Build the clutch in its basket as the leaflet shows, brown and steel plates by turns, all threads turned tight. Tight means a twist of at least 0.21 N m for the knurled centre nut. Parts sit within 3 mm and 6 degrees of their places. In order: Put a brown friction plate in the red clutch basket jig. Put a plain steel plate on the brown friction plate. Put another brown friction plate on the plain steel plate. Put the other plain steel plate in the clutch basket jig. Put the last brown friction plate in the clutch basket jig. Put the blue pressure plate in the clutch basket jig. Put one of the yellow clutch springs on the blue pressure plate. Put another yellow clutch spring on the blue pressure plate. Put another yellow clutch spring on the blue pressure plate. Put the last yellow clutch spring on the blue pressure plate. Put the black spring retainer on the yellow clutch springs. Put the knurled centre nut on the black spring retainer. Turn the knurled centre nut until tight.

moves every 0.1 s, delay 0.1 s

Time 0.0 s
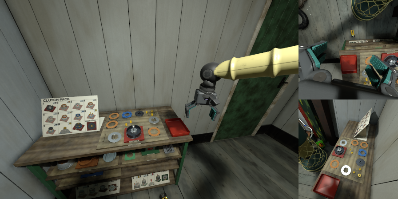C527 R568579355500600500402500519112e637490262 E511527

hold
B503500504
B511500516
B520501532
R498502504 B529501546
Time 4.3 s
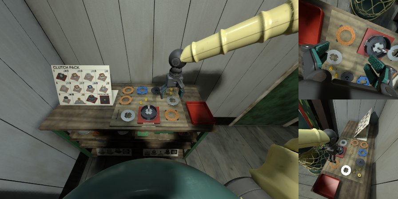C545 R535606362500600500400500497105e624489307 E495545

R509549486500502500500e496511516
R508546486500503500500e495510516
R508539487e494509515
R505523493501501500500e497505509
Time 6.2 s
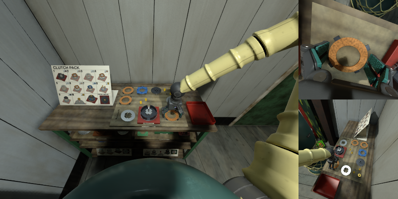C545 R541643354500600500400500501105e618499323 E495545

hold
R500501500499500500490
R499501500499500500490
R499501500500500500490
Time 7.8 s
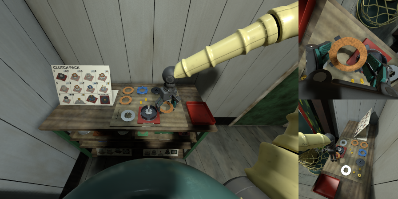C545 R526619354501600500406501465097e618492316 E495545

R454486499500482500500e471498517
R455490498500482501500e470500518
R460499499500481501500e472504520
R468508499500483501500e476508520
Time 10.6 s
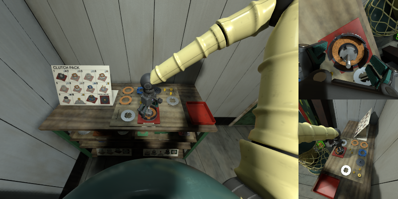C545 R500629354500600500429500430112e593498335 E495545

R506469505500507500500e515488483
R517468512500510500500e525491481
R528477521500513500500e529496482
R535492527500514500500e529503487
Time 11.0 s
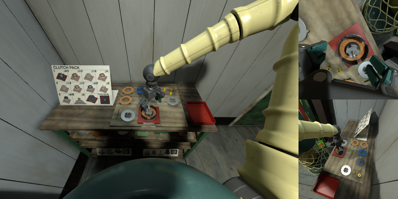C545 R506617358500600500421500439112e600494329 E495545

R538505529500514499500e525508493
R539513529500514499500e522511496
R538515529500513499500e520511497
R539515528500513499500e519512498
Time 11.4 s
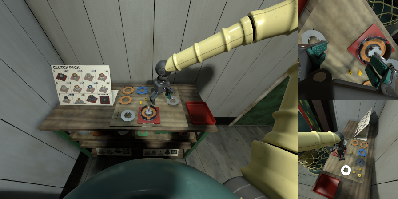C545 R522619370500600500410500457112e612496325 E495545

R539515529500514499500e517511498
R538516529501514500500e515511498
R537517528501514500500e514512499
R533518525501514499500e510512502
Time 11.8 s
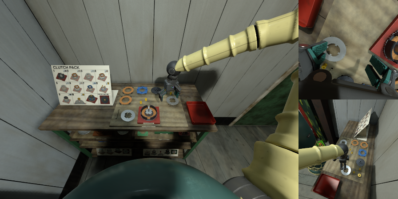C545 R539626382500600500403500477112e620502324 E495545

R527519520500513499500
R515513511500508499500
R504504504
hold
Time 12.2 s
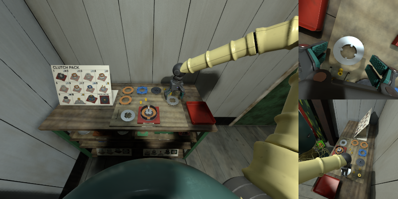C545 R549633389500600499400500492112e623507325 E495545

hold
hold
hold
R499509500500501500500
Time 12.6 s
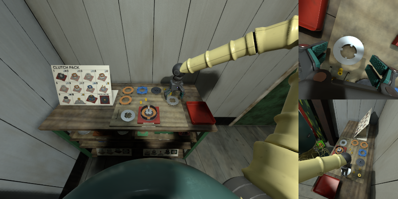C545 R548632389501600500400501491112e623506325 E495545

R498518500500503500500
R499521500500504500500
R500517500501504500500e497507507
R500509499
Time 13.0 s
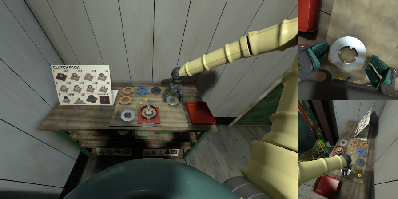C545 R548639389501600499400501496112e621508328 E495545

hold
hold
hold
R500500500500500500482
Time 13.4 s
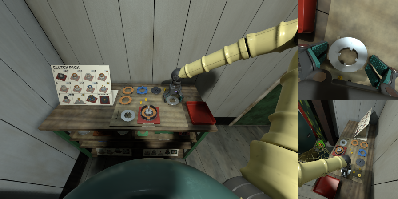C545 R548641389501600500400501497112e621509329 E495545

hold
hold
hold
R498498499
R491490493
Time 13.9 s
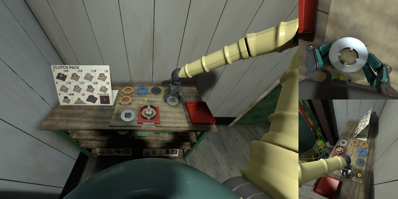C545 R548641389501600500400501497098e621509329 E495545

R482480486
R473475480
R467474476e486481495
R464475474e485482496
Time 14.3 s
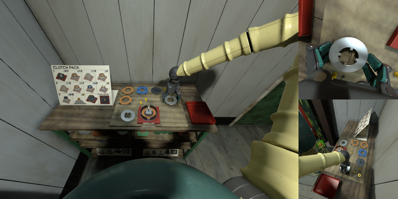C545 R541634384501600501400501497098e617503327 E495545

R464477473e482482496
R464477473e481481495
R464476474e481482495
R464476474e480482495
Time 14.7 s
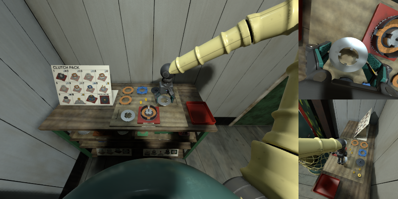C545 R526624373501600501400501497098e609495325 E495545

R464477473499501501500e479482495
R464479472e477483495
R464483473e475485497
R469499477e474492503
